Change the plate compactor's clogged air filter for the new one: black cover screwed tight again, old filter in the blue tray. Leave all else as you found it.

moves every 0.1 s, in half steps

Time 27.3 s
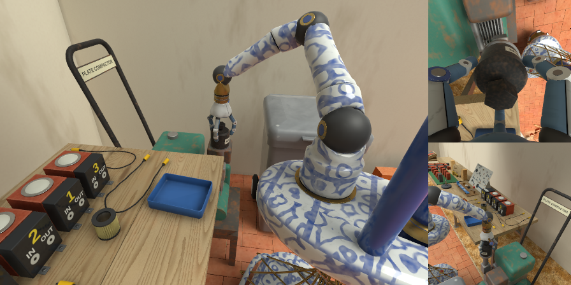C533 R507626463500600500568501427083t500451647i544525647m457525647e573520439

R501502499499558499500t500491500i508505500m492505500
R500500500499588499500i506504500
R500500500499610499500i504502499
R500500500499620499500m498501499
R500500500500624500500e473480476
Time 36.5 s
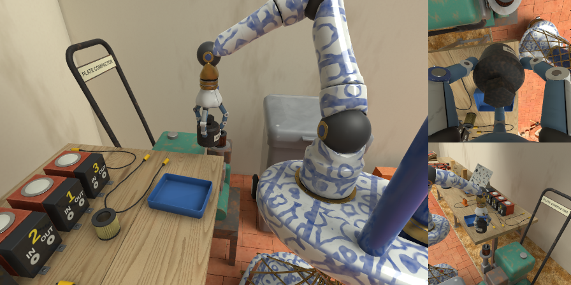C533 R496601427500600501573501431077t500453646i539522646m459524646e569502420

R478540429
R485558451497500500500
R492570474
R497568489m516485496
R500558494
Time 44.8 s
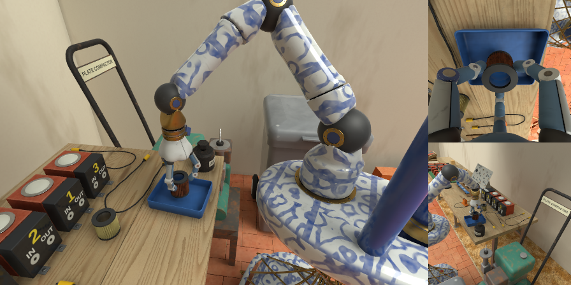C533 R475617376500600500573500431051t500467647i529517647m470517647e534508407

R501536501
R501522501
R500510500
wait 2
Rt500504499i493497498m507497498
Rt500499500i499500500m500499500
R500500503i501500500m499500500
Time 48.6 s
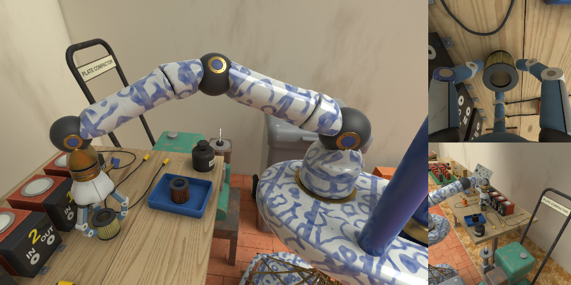C533 R431624345500600500573500431058t500464647i532518647m467519647e501539381

R500530500t500503499i497498499m504498499
R500514500t500505499i493496498m508496498
R500506500t500508497i489494496m511493496
Ri488494496m511493496
hold
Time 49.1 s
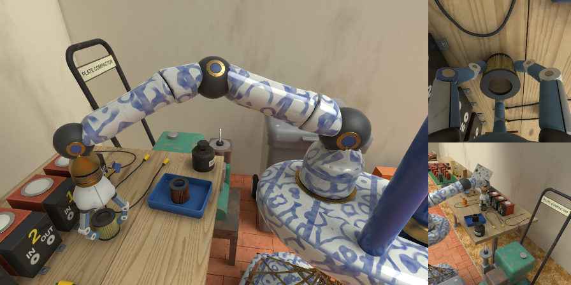C533 R431626345500600500573500431052t500467646i529517646m470517646e500541381

Ri489494497
hold
Rt500508498
hold
R500498500
R500490500
R500478500
R501458501
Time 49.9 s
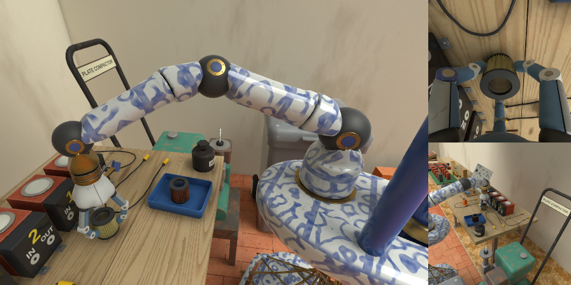C533 R431624345500600500573500431052t500467646i529517646m470517646e501540380

R501436501
R505414507
R509400514
R519406530e528452525
R531420547e535450542
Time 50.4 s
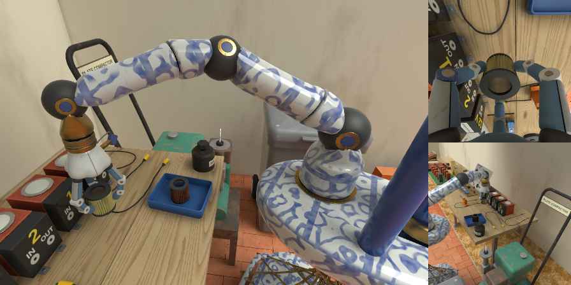C533 R433603348500600500573500431052t500467646i529517646m470517646e506529383

R543444571
R556462591
R565482604
R568494613
R570500614
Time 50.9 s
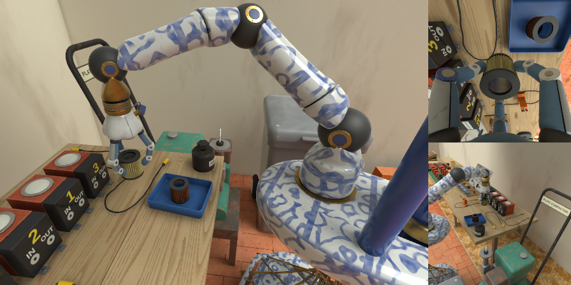C533 R448594371499600500573500431052t500467646i529517646m470517646e522514400

R570500614
R570500614i490493497m511494497e577470555
R568500613e576476550
R570500614501500499500e577478543
R568500613e576482536
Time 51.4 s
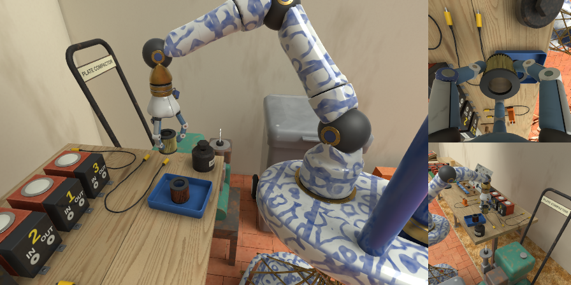C533 R467595401500600500573500431052t500467646i529517646m470517646e543506413

R570498611e573486533
R568500613
R568500613
R568500613
R568498613501500501500
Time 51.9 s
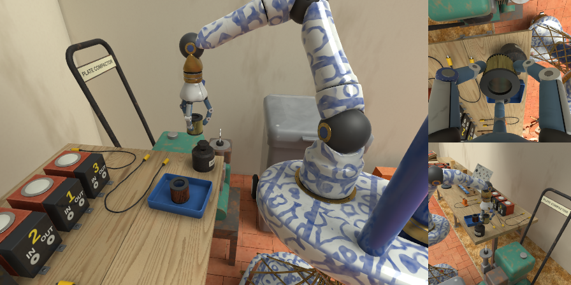C533 R486594430500600500573500431052t500467646i530516646m470517646e562504421

R570500611
R566500606
R559502596501500499500
R551510584
R542522570
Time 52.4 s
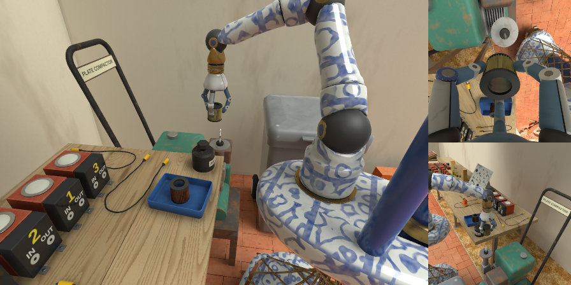C533 R503595455500600500573500431052t500467646i530516646m470517646e574506426

R529544548
R517566532
R508586515
R502598504e488542535
R500594497e486542533
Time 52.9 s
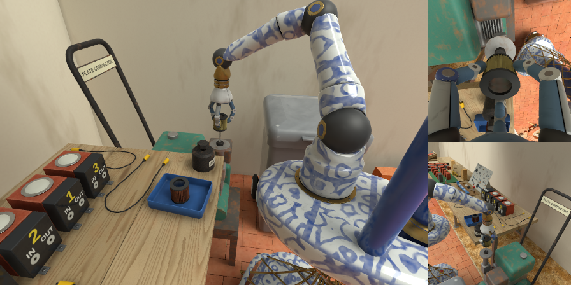C533 R508614463500600500573500432052t500467646i530516646m470517646e574515434

R501582499
R501566499
R500554500
R500536500
R500522500
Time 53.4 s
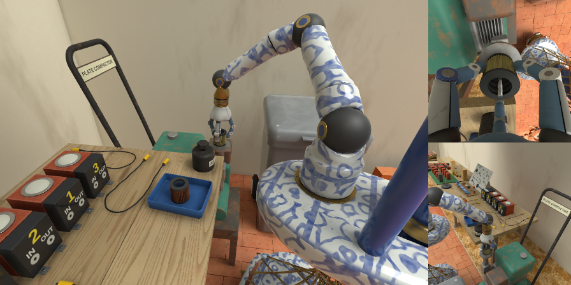C533 R508631463500600500573500432052t500467646i530516646m470517646e571522440

R500510500
R500504500
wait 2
R500502500t500504499i495497499m505497499
Rt500501500i499500500m501500500
R500500500t500499500i501500500m499500500
R500498500t500498500i501501500m499501500
R500490500t500498500i502501500m498501500
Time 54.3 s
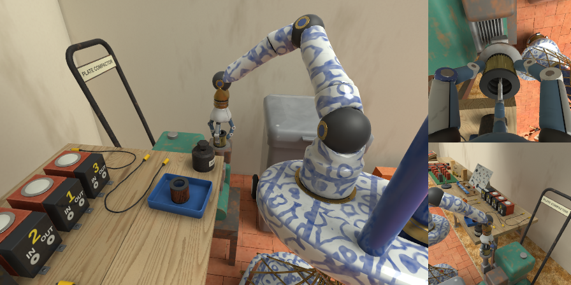C533 R508631463500600500573500432056t500464646i531517646m468518646e571523440

R500476500t500497500i502501500m498501500
R500454500t500492500i507504500m493504500
R500434500t500486500i511507500m488507500
R500414500t500483500i515509500m485509500
R498402496t500482500i516510500m484510500
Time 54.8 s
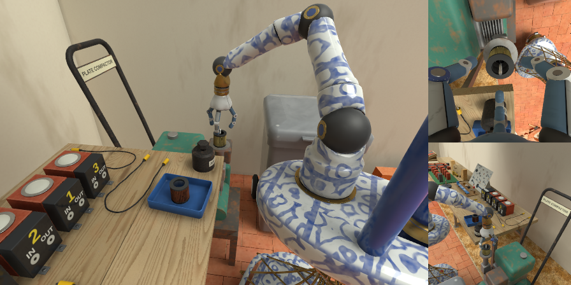C533 R508615463500600500573501431086t500448647i544525647m455526647e574516435

R496408483t500482500i517510500m484510500
R490424467t500485500i514509500m486508500
R481450443t500490500
R473472422
R468490401i502501500e480476471
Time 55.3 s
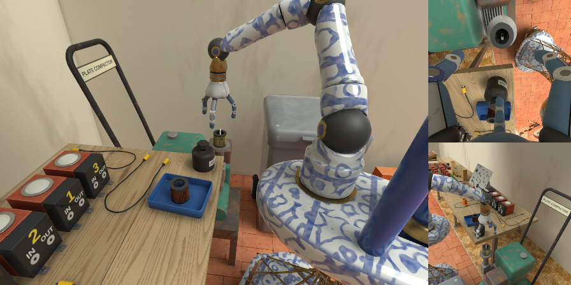C533 R503601449500600501573501431123t500430647i560535647m439535647e574506426

R464498390e474480472
R465502393
R468504401
R474504418
R479502433
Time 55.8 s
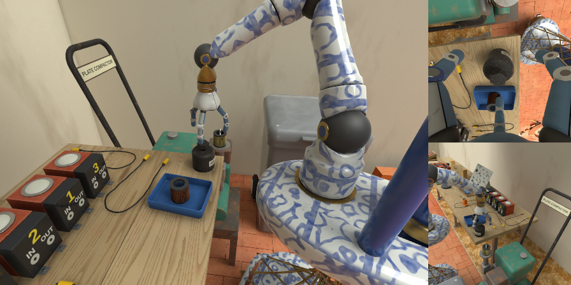C533 R494601424500600501573501431124t500430647i561535647m439535647e566501418

R483500450
R488500462
R493500481
R498500493
hold
hold
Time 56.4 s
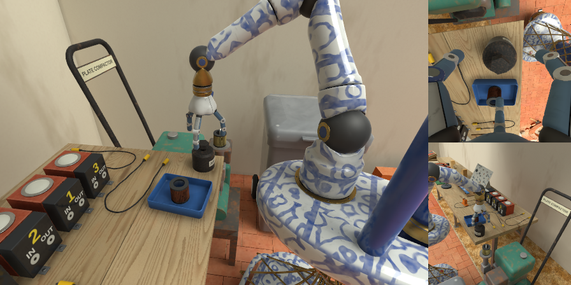C533 R492602418500600500573500431124t500430647i561535647m439535647e563500416

R499510501t500504500i498499500m502499500
R499526501t500510500i493496500m507496500
R499550501t500512500i490494500m510494500
R499566501t500509500i490494500m510494500
R500570500t500505500i490494500m510494500
